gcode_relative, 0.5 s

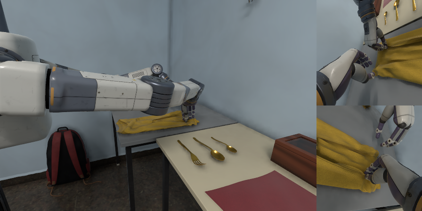R 731 23 800, 4 -1 -100, 46 89 0, 0, tips 14 39 125, 22 50 125, 4 49 126, -12 47 122, -28 49 109. L 757 141 865, 24 -4 -97, -39 91 -14, 25, tips 15 -27 124, 21 -67 125, 4 -67 126, -12 -67 122, -28 -70 109. Camera 186 -601 1142, 49 82 -31, 86 -51 0

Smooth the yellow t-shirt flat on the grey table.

T1 G91 G1 X-0.7 Y-2.6 Z11.4 A1.1 B-0.4 C0.0 S0.0
T2 G91 G1 X0.0 Y0.0 Z0.0 A0.0 B0.0 C0.0 S25.7
